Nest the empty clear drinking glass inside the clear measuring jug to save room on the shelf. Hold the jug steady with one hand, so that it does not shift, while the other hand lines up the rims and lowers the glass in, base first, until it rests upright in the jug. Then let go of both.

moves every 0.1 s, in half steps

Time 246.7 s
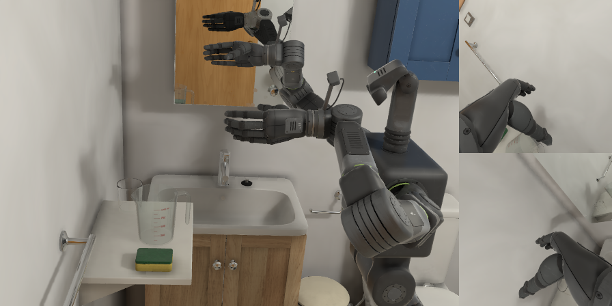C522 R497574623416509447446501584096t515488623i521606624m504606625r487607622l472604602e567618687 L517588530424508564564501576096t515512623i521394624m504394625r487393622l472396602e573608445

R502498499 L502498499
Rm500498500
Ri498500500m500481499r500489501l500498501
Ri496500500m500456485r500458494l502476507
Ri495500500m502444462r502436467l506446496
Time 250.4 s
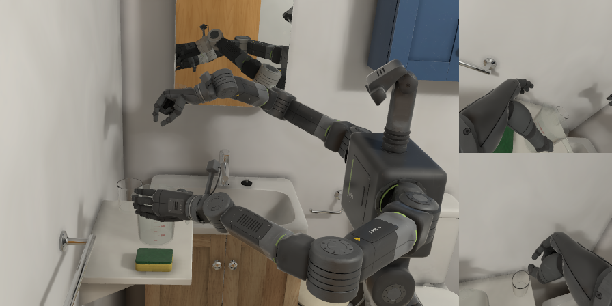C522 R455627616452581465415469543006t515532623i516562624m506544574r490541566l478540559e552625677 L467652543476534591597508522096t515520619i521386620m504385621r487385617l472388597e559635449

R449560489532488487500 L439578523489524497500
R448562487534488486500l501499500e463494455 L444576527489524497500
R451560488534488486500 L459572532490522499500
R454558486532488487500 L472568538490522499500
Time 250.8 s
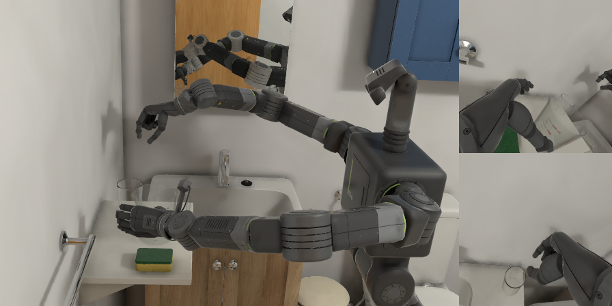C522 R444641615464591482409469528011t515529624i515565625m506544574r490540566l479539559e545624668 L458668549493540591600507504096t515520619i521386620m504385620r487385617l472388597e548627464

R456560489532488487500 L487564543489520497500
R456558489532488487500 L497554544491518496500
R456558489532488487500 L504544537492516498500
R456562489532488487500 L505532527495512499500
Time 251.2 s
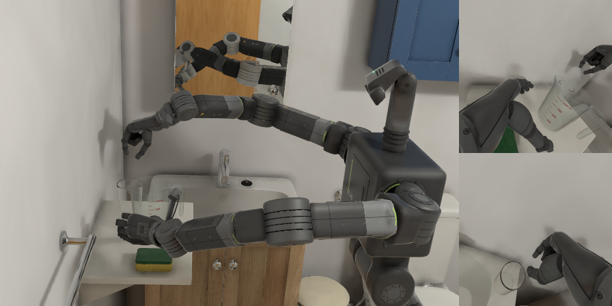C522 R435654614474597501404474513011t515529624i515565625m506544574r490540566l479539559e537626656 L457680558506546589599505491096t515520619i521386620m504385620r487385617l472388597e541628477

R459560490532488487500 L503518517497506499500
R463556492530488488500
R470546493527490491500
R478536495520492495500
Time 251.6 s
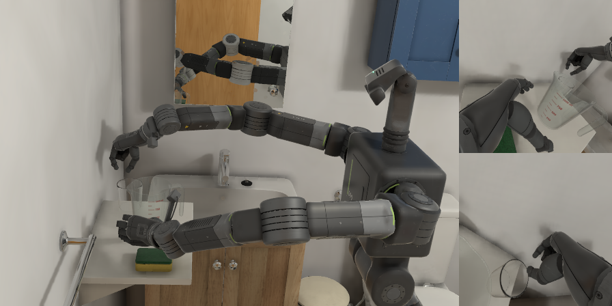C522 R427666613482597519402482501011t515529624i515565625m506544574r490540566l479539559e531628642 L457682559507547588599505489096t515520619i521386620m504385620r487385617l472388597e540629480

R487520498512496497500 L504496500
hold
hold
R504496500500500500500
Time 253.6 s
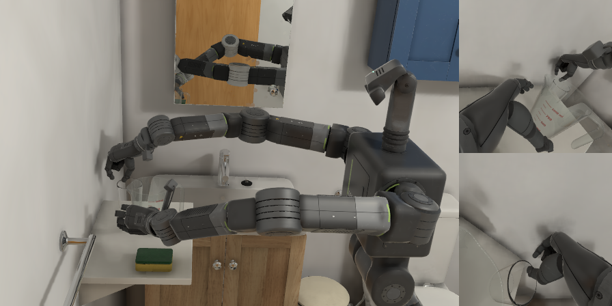C522 R425673612483596522401483499011t515529624i515565625m506544574r490540566l479539559e529632636 L454680571508547588599505489096t515520619i521386620m504385620r487385617l472388597e537629489

R502520499 L505504546
R503520501 L507506538
R503518498 L507506531
R503514498 L506504525
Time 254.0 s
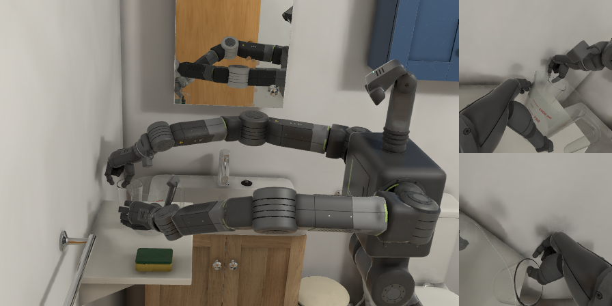C522 R425678612483596522401483499011t515529624i515565625m506544574r490540566l479539559e529634636 L454681578507547588599505489096t515520619i521386620m504385620r487385617l472388597e536631494

R503506498 L505502516
R504500500
hold
hold
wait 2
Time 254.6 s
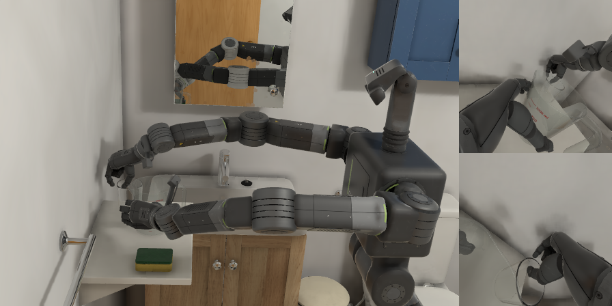C522 R425679612483596522401483499011t515529624i515565625m506544574r490540566l479539559e529635636 L455682580507547588599505489096t515520619i521386620m504385620r487385617l472388597e536632495

hold
L502496496
hold
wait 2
L499498503
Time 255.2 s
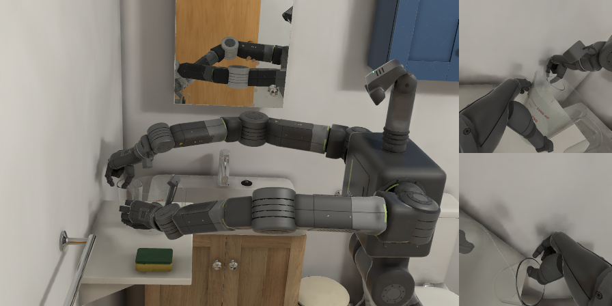C522 R425679612483596522401483499011t515529624i515565625m506544574r490540566l479539559e529635636 L455681580507547588599505489096t515520619i521386620m504385620r487385617l472388597e536631495

Rt500503500i500499500 L494498506t500496502i500504502m500503502r500502502l500508506
Rt499505500i500497500 Lt500491505i500509505m500508505r500508505l500510506
Lt500489505i500511505m500512504r500512504
R503498498t500504500i500496500 Lt500496501i500502500m500500499r500506503l500501500
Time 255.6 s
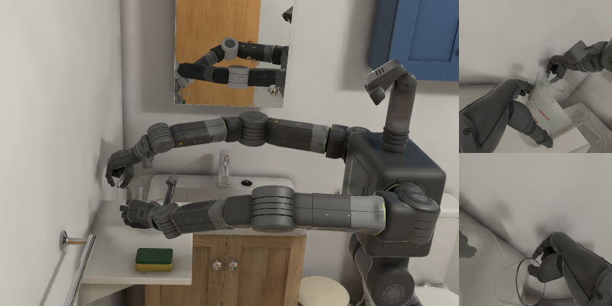C522 R425679612483596522401483499005t515533624i515562625m506544574r490540566l479539559e529635636 L453682581507547588599505489096t516514622i521393624m504395625r487394621l472398603e535632497

Rt500504500i500496500 Lt499494501i500501500m500497498
Rt500504500 Lt499493501i500501500m500496499
Rt500504500i500496500 Lt500493501
Rt500504500i500496500 Lt500493502i500504502m500503501r500502500l500501501
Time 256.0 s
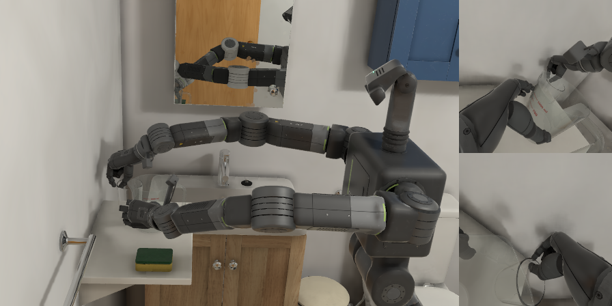C522 R425679612483596522401483499000t515537624i516558625m506544574r490540566l479539559e529635636 L454682581507547588599505489096t515507623i521394623m504390623r487393622l472396602e535632497

Rt500504500i500496500 Lt500495501i500504501
Rt500504500i500496500 Lt500490503i500510503m500509502r500505500l501503503
Rt500499500i501496500 Lr500507500l501505503
Rt500502499i500498499 Li500507502m500507502r500508500l501507503
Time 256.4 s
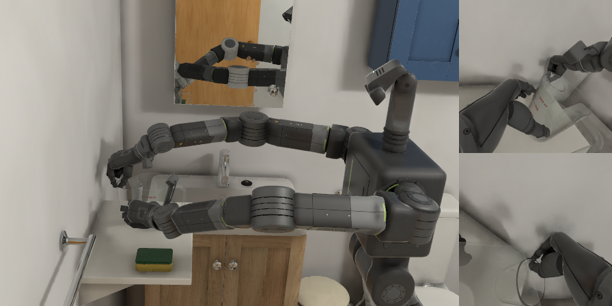C522 R425679612483596522401483499000t515539625i516555626m506544574r490540566l479539559e529635636 L453681581507547588599505489084t515499626i521402626m504399625r488400622l472401605e535632497

Rt501507498i501494498m500500499r500500499 Lt500497500m500504500r500507500l500506503
Rt501512496i501491496m500500497r500500497l500500498 Lt500501499m500502500
Rt501513496i502490496l501500497 Lt500503499i500501500
Ri502489496m500500497r500500497 Lr500501500
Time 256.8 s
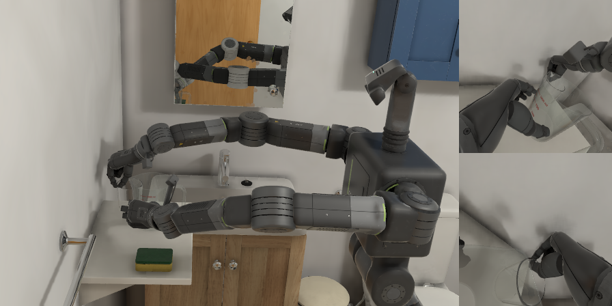C522 R425679612483596522401483499000t515541624i516554625m506544572r490540564l479539557e529635636 L453682581507547588599505489083t515500625i521403626m504402625r488406622l472405607e535632497

Rm500500497r500500497l501501497 L503496493503500501500t500503499i500499499m500499500r500499500l500499500
Rm500500497r500500497 L504494484507498500500t500506499i500496499m500496500r500495500l500496498
Rm500500497r500500497l500500498 L504492472511494498500t500509498i501492498m500494500r500492500l500492496
Rm500500497r500500497l500500498 L503490463515490498500t500510498m500494500r500492500
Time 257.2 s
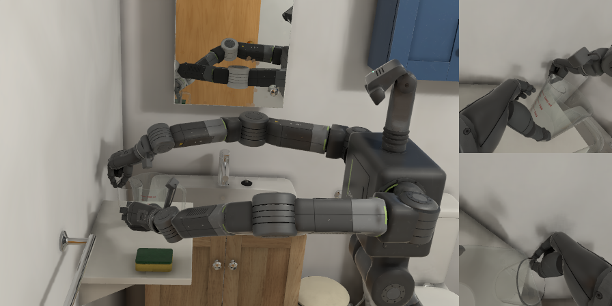C522 R425679612483596522401483499000t515541624i516554625m506544568r490540560l479539554e529635636 L453680577505542591600505492095t515507624i521398625m504397625r488399622l472401605e536633493

L509488462518490496500t500493500i500508500m500508500r500508500l500508503
Rm500500497r500501497l500501498 L519490465521490496500t500485501i500515501m500512500l500510504
L531488474521490496500i500515501m500512500r500511500
Rm500500497 L541490487517492497500t500488500i500512500m500511500r500509500l500507501
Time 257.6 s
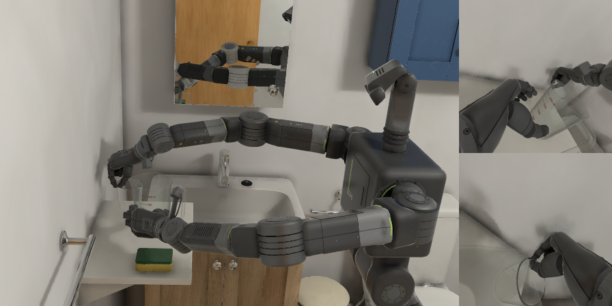C522 R425679612483596522401483499000t515541624i516554625m506544565r490540557l479540552e529635636 L457678571499529596600503500070t515495624i521412625m504408625r488409622l472409608e539641480

L549488496515494498500t500488500i500512500m500512500r500511500l500511501
Rm500501498r500501499l500501499 L551490504515494498500t500488500i500512500m500512500r500511500l500515501
L551494506512492497500t500489500i500512500m500512500r500512500l500513500
L548496510511492498500t500491500i500507500m500512500r500512500l500505500
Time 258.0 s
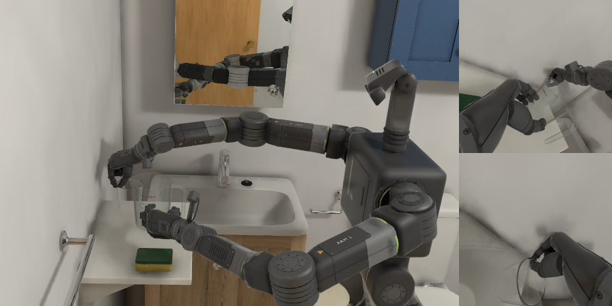C522 R425679611483596522401483499000t515541624i516554625m506545563r490541557l478541551e529635636 L467677572495521598600500506042t515481625i521427625m504423625r488424622l472426609e546657470

Rr499502499 L549496515507490500500t500492500i500505500m500507500r500506500l500504500
L545498517502486499500t500497500i500504500m500505500r500505500
L544500518497482499500t500501500i500501500m500501500l500503500
L539502518496480500500t500497499i500503499m500503499
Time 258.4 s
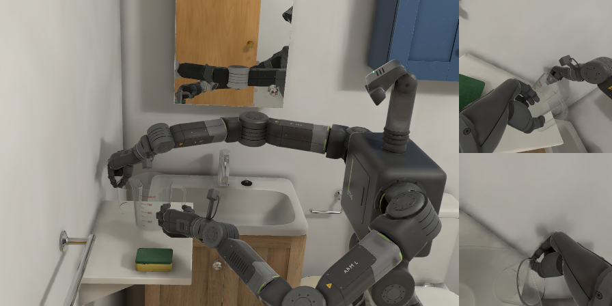C522 R425679611483596522401483499000t515541624i516554625m506545563r490543556l478541551e529635636 L475677575484521597599500516033t515477625i521430625m504429625r488430622l472428609e556680472

L536504520496480500500t500498500i500501500m500502500
L535504523497482499500t500496500i500502500m500501500e538576559
L533500527498486501500t501493499i500504500m500501500e551592591
L527500521498490501500t500501500i500499500e569602624
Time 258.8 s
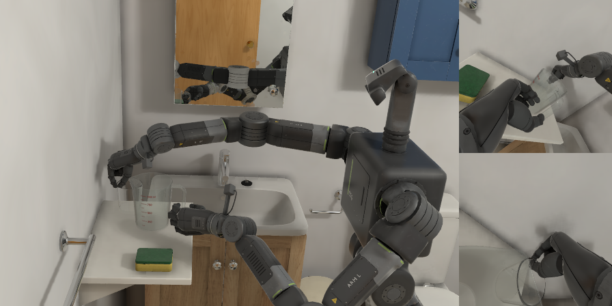C522 R425679611483596522401483499000t515541624i516554625m506545563r490543556l478541551e529635635 L481678579473523593596500528024t516472624i521434625m504431625r488431622l472429609e565697485

L517504508497492499500t500502500e563578611
Le536536562
Li500499500
L501498497
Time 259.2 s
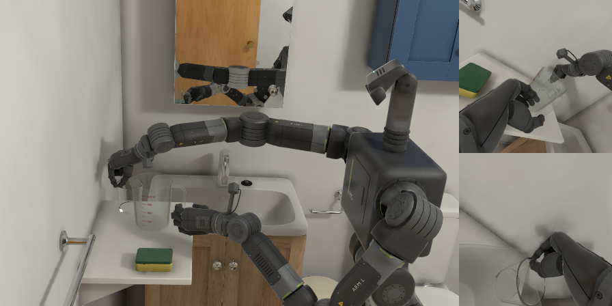C522 R425679612483596522401483499000t515541624i516554625m506545563r490543556l478541551e529635635 L482679579471525592595500530028t515475624i521431625m504432625r488431622l472429609e573707499

hold
L502498499t500498500i500502500m500502500r500504500l500503500
L499498505501508502500t500496500i500504500m500504500r500505500l500505500
L495498508499516503500t500496500i500504500m500504500
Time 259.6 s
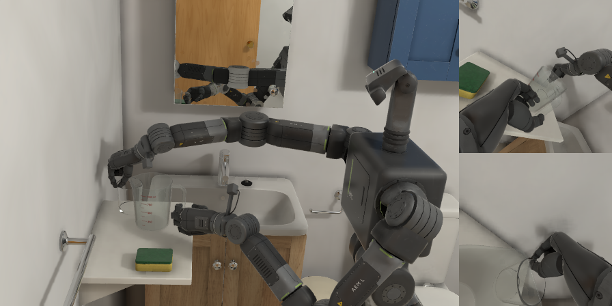C522 R425679612483596522401483499000t515541624i516554625m506545563r490543556l478541551e529635635 L482679580474524593596501527023t515472624i521434625m504434625r488435622l472432609e572707498

L489498509499522503500t500498500i500501500m499500500
L486500511500528504500t500494499i500503500m500501500
L486500511500528504500t500501500i500501500m500500501
L489500509500524504500t500497499i500503499m500502500
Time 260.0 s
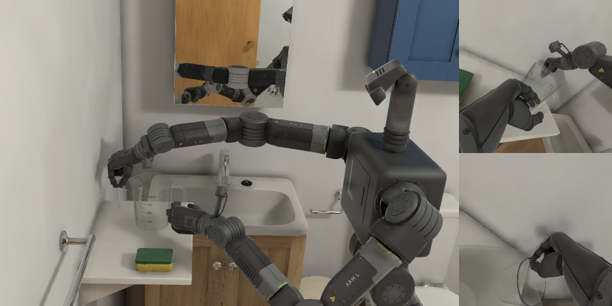C522 R425679612483596522401483499000t515541624i516554625m506545563r490543556l478541551e529635635 L479680583490524597600503509019t515469624i521436625m504435626r488436622l472434609e564698489

L493500516499518503500t500502501i500501500m500501500
L496502524499512503500i500500501
L501504528499508503500i500499501
L502504527
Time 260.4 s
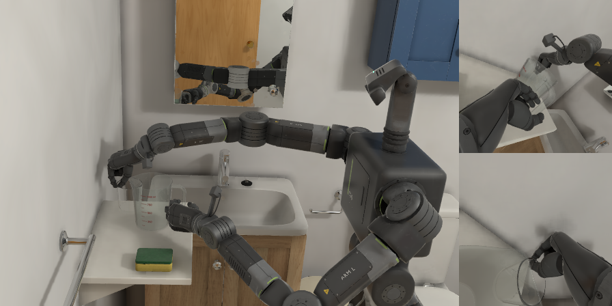C522 R425679612483596522401483499000t515541624i516554625m506545563r490543556l478541551e529635636 L479681588498524597600505501019t515471625i521436626m504436625r488436622l472434609e558693488

L502502515500502500500
hold
hold
hold
Lt500494500i500506500m500505500r500506500l500505500
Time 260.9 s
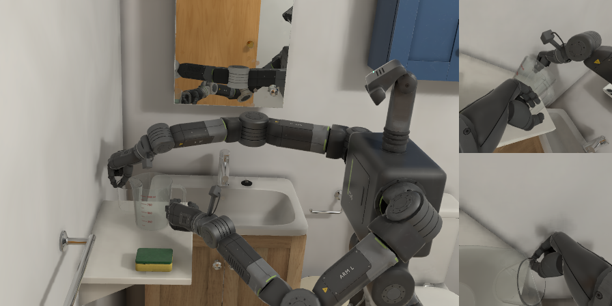C522 R425679612483596522401483499000t515541624i516554625m506545563r490543556l478541551e529635636 L479681589499524597600505500019t515470625i521436626m504436625r488436622l472434609e558693489

hold
Lt500494500i500507500m500505500r500506499l501505500
Lt500494500i500505500m500505500r500506499l501506500
Lt500495500i500501500m500505500r500506500
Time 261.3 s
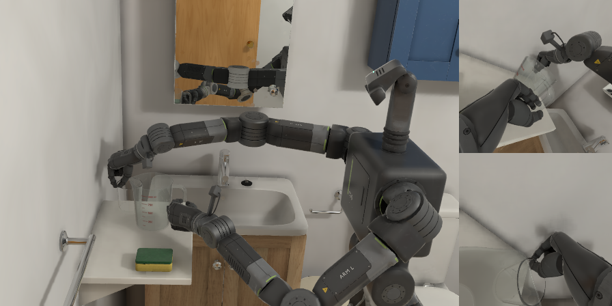C522 R425679612483596522401483499000t515541624i516554625m506545563r490543556l478541551e529635636 L479681589499524597600505500007t515465625i521442626m504442626r488443622l473441609e558693489

Lt500499499i500500499m500503500l500505500
Lt501488495i499509497m500502498r500501499l500505500
Lt502477491i499514495m501505497r500504498
Lt503469486i499517493m501507496
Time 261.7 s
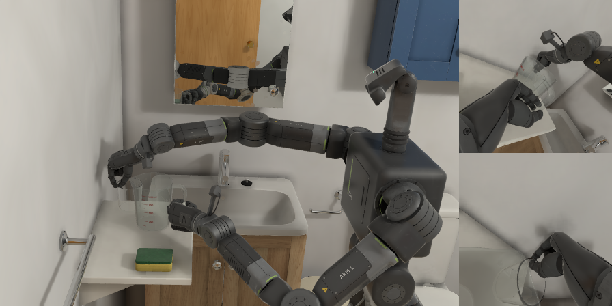C522 R425679612483596522401483499000t515541624i516554625m506545563r490543556l478541551e529635636 L479681589499524597600505500005t515463624i521444626m504443625r487445622l473447609e558693489

Rt502510496 Lr501503499
Lt503471487r501504498l500501500
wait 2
L502498499500498500500
L503498498500496500500
L504498500500494500500
